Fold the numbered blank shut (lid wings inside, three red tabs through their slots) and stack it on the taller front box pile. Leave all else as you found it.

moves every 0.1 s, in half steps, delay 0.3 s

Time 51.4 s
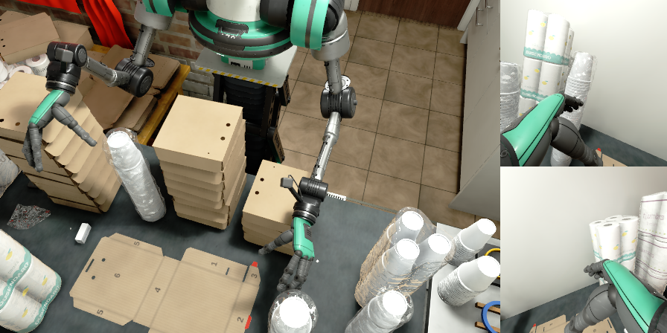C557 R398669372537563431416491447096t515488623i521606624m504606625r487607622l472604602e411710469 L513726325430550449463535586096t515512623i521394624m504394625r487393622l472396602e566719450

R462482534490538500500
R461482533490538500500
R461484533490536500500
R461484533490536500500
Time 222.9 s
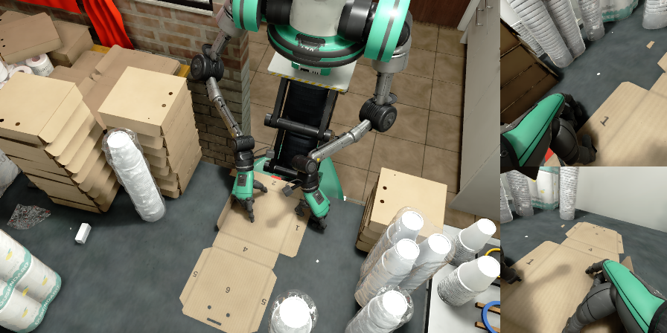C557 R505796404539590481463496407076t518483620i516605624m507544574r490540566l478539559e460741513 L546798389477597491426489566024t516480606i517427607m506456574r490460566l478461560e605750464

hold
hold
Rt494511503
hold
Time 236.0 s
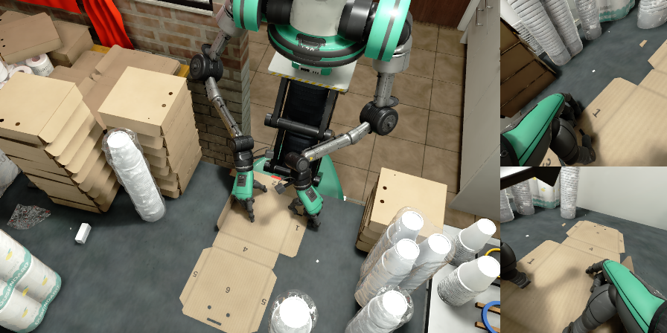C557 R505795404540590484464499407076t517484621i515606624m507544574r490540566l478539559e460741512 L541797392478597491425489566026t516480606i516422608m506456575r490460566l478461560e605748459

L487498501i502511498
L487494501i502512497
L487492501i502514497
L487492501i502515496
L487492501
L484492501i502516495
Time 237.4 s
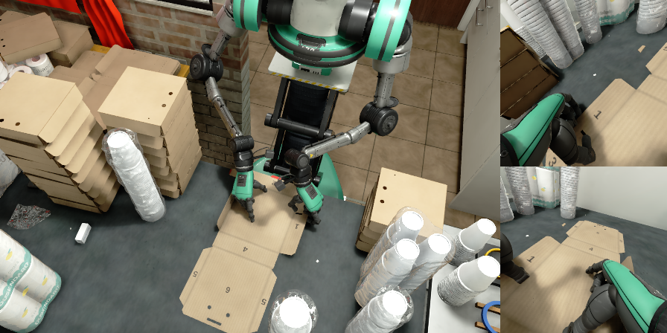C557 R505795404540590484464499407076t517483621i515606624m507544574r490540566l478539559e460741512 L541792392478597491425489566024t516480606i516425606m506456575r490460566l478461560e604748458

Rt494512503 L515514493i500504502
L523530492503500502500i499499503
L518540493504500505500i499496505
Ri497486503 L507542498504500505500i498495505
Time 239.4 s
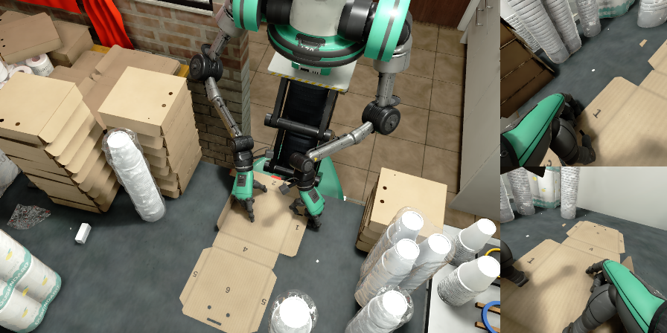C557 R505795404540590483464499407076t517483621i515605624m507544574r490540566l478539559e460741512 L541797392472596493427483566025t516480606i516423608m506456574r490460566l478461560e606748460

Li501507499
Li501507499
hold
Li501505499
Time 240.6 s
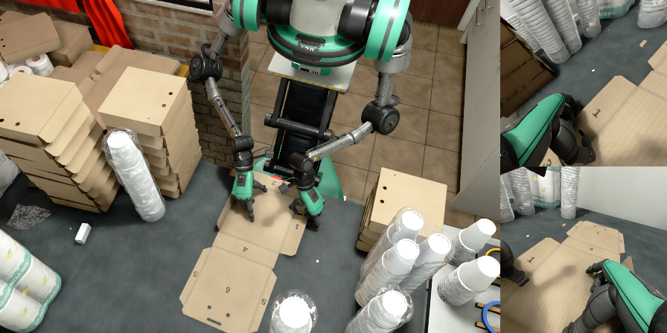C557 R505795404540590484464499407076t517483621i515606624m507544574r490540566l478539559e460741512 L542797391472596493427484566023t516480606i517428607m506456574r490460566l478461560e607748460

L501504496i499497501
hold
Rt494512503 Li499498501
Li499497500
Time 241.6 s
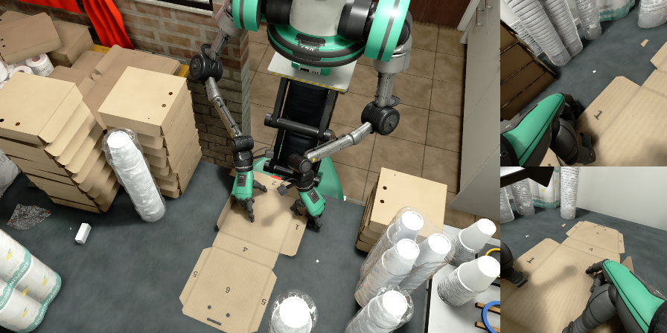C557 R505795404540590483464499407076t518483621i516605624m507544574r490540566l478539559e460741512 L543798391477597491426489567024t516480606i517427607m506456574r490460566l478461560e606748459

Rt493511502
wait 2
Rt493510501
Rt493509501
L497504498
L493504500i500499501
Rt494510502 L490504500
L487506501
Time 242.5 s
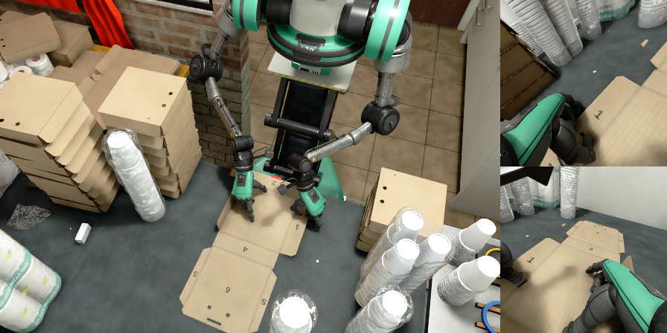C557 R505795404540590484464499407076t517484621i515606624m507544574r490540566l478539559e460741512 L543798391477597492426488567024t516480607i516426608m506456574r490460566l478461560e606748459

L487506501
L486506502
L486506502i500501500
Rt494511502 L484506501
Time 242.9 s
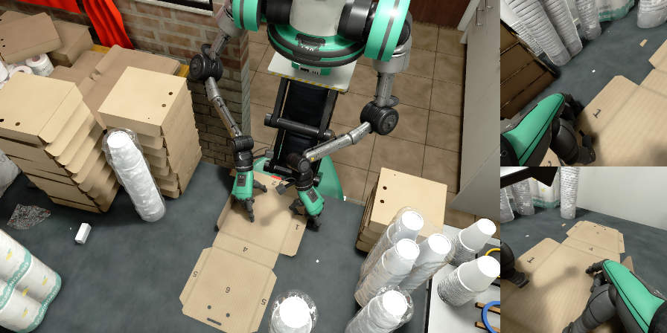C557 R505795404540590483464499407076t517483621i515606624m507544574r490540566l478539559e460741512 L541798391477597492426488566025t516480607i516425608m506456574r490460566l478461560e605748459

L483506503
L501504496500500500500i500503500
Li500505500m500501499
hold
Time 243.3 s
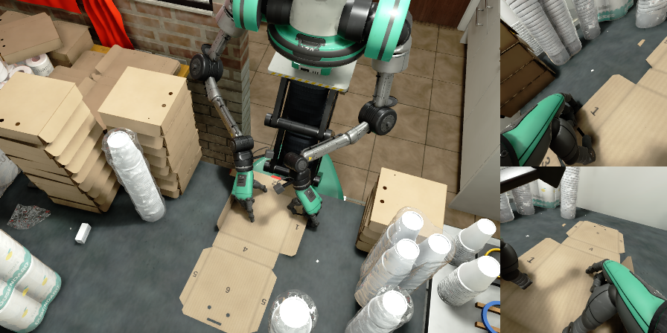C557 R505795404540590484464499407076t517484621i515606624m507544574r490540566l478539559e460741512 L540798392478597491426489566026t516480607i516423608m506456575r490460566l478461560e603748459

Li500503500
hold
Li500503499
hold
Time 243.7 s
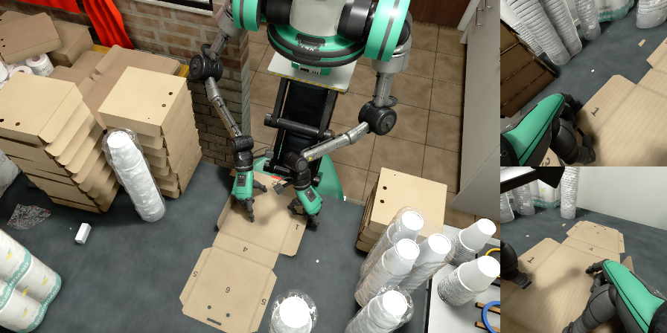C557 R505795404540590484464499407076t517484621i515606624m507544574r490540566l478539559e460741512 L541798392478597491426489566024t516480607i516426608m506457574r490460566l478461560e604748459

L494504498502502501500
L488502499506500509500m500499501
L482496501509500519500
Ri498485503 L476486505509500522500
L474476505507502520500
L470472507507502520500i501505498m500501500
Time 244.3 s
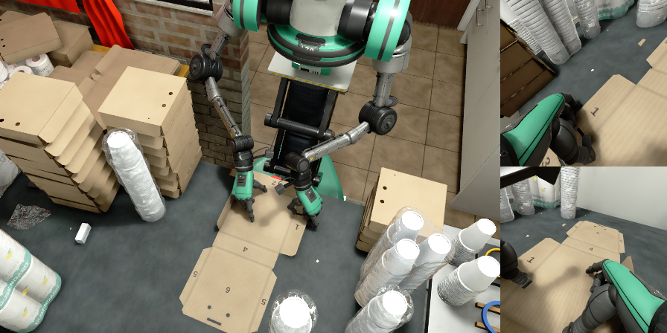C557 R505795404540590484464499407076t517484621i515606623m507544574r490540566l478539559e460741512 L540797392472596494426483565025t516480607i516425608m506456574r490460566l478461560e604749460

L466472510507502520500i501507497m500502500
Rt495511503 L460478510509502522500m500502500e501498496
L457484511511502523500i501509496e507496488
L458494514511502523500i502509496e503498492
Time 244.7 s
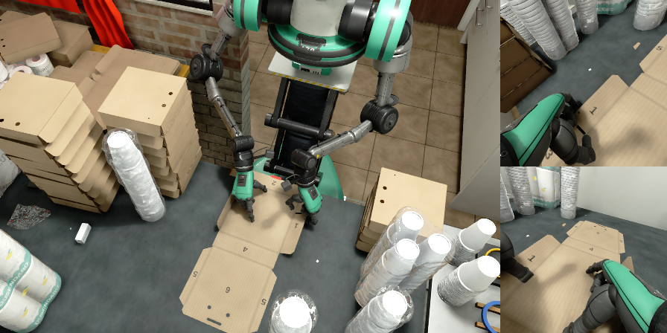C557 R505795404540590484464499407076t517484621i515606623m507544574r490540566l478539559e460741512 L536790393459591498429470564027t516480607i516422609m506456574r490460566l478461560e605749461

Rt495511502 L458498514509500522500i501510497m500500503
Ri499486503 L460500510507500518500i501506498m500499502
Rt494511502 L463500510505500516500i500503499e496500499
L467510511i500501500m500499500e501494488
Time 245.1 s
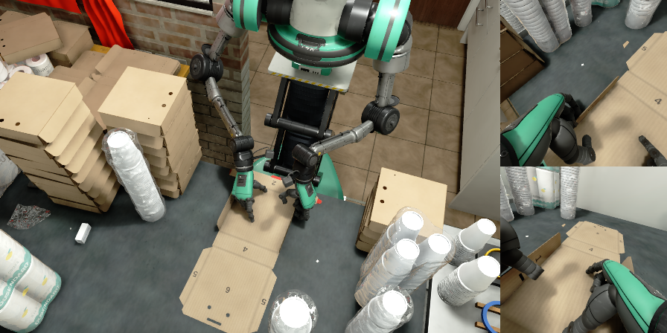C557 R505795404540590483464498407076t517483621i515605624m507544574r490540566l478539559e460741512 L528787396447584504435456562022t516480607i517429606m506458574r490460566l478461560e606749460

L471518509i500499501e495494486
L472522507i499498502e492496491
Rt494510502 L478524506i499497502e493498492
L484522501i499497502e497498490
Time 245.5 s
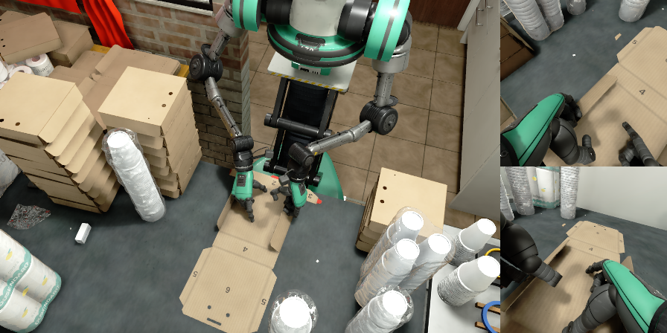C557 R505795404540590483464499407076t518483621i516605623m507544574r490540566l478539559e460741512 L521788399441580506439450561021t516480607i517431605m506457574r490460566l478461560e605748459

L491520498e503496490
Ri498486503 L497516498i499498501
hold
Li499497501
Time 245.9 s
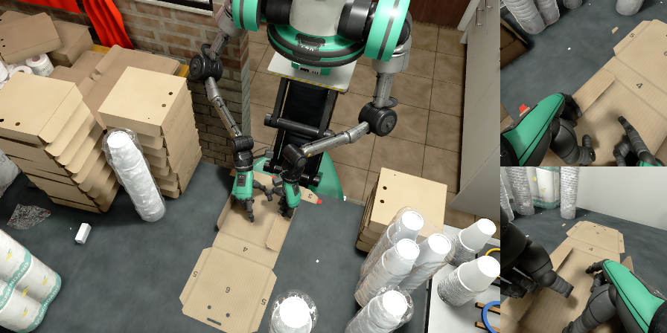C557 R505795404540590483464499407076t518483621i516606623m507544574r490540566l478539559e460741512 L518792401441580506438450561023t516480607i517428607m506457574r490460566l478461560e604748457

hold
Rt494509501 Li499496501
Ri497486503
Rt494510502 Li499495501
Rt494509502
L505494494
Rt494510502 L512472491i499495502
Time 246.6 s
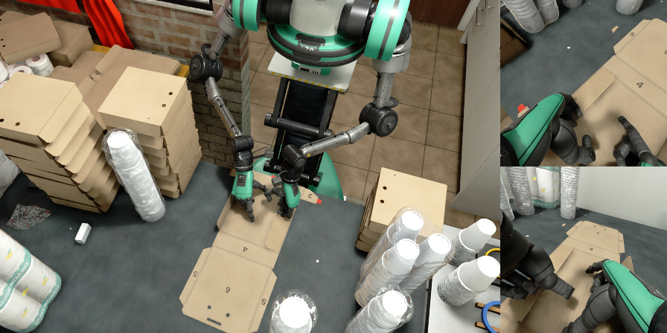C557 R505795404540590484464499407076t518484621i515606623m507544574r490540566l478539559e460741512 L518793401441580505438451561023t516480607i517428607m506457574r490460566l478461560e604747457

L521462485501500496500
Ri498486503 L530468483497500488500
L538484478492502477500i500500499
L541500478488502469500i500501499
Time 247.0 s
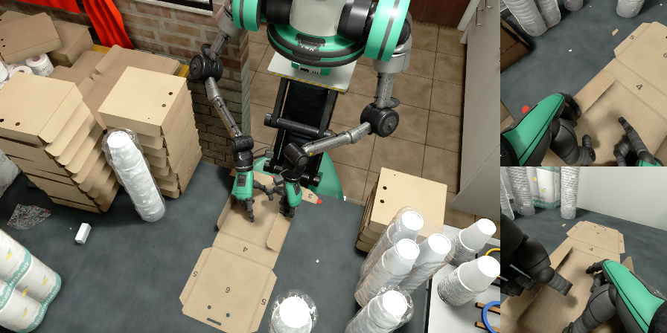C557 R505795404540590483464499407076t517483621i515606623m507544574r490540566l478539559e460741512 L520788400442581505438451561025t516480607i516423609m506457574r490460566l478461560e605747456

L541514478488500466500i500502499
L540522480487500468500i500502499
Rt494511502 L536524482489500472500i500502499
L526520485491500476500
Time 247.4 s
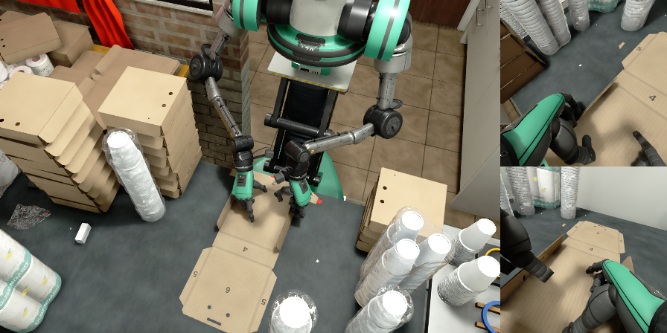C557 R505795404540590483464499407076t517483621i515606623m507544574r490540566l478539559e460741512 L530787396459591499430469565025t516480607i516424608m506457574r490460566l478461560e606745452

L518512489493500482500i500501500e498494486
L510506493497500490500
L505504494
hold
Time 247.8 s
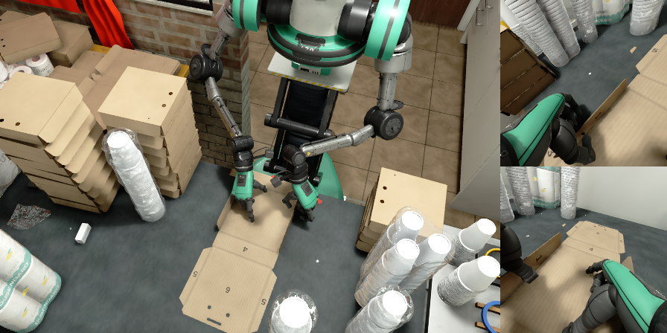C557 R505795404540590483464499407076t517483621i515606623m507544574r490540566l478539559e460741512 L537790393476597492426487566024t516480607i516426607m506457574r490460566l478461560e606744450

L498486496
L494460498
L494458498
hold
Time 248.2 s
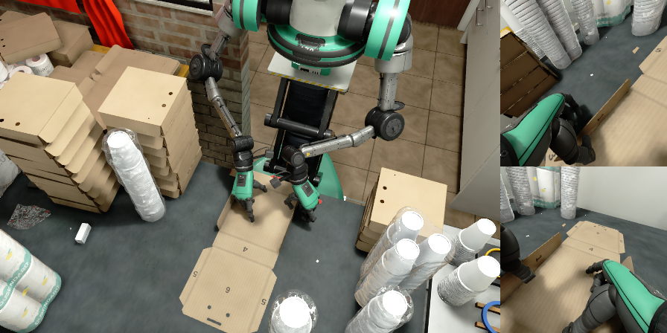C557 R505795404540590483464499407076t517483621i515606623m507544574r490540566l478539559e460741512 L537789393477597492426488566024t516480607i516426607m506457574r490460566l478461560e607744450

hold
L498502496
L498502496
Rt494512502
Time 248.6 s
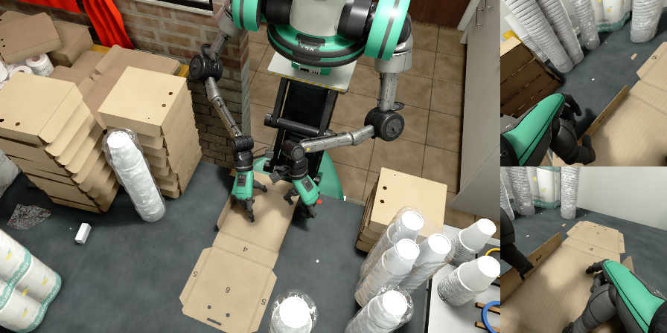C557 R505795404540590483464499407076t517483621i515606623m507544574r490540566l478539559e460741512 L536784393477597492426488566024t516480607i516426607m506457574r490460566l478461560e606743449

Rt494512503
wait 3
R502538507
hold
hold
Rt494512502i499486503
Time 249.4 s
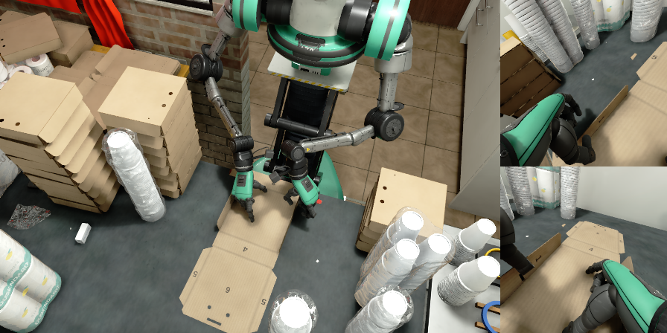C557 R505795404540590483464499407076t517484621i515605623m507544574r490540566l478539559e460741512 L536784393477597492426488566024t516480607i516426607m506457574r490460566l478461560e606743449

Rt494511502
hold
Rt494510501
Rt494509501
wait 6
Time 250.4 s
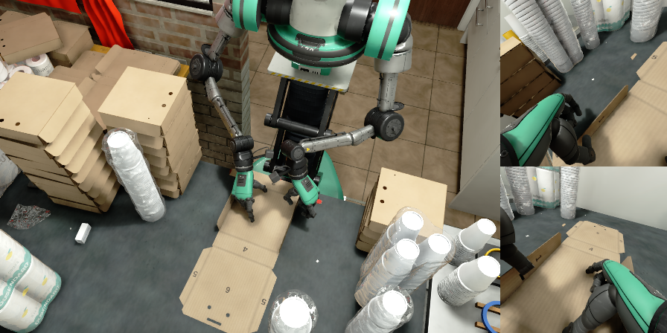C557 R505795404540590483464499407076t518483621i515605623m507544574r490540566l478539559e460741512 L536784393477597492426488566024t516480607i516426607m506457574r490460566l478461560e606743449

hold
hold
Rt494510502
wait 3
Rt494511502i498486503
L507504500
L533512519500500497500
L560522537499500494500
L573526546498500493500
L576526546498500493500e575498530
L572532548499500492500t499501500e571492528
Rt495512503 L561536542500500493500
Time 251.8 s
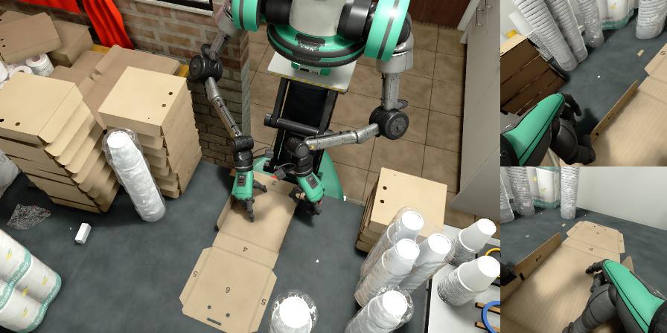C557 R505795404540590483464499407076t518483621i515606623m507544574r490540566l478539559e460741512 L545786399479597491426490566023t517480606i516426607m506457574r490460566l478461560e616745454

L535540520
L512542504
L500528497
Rt495513503
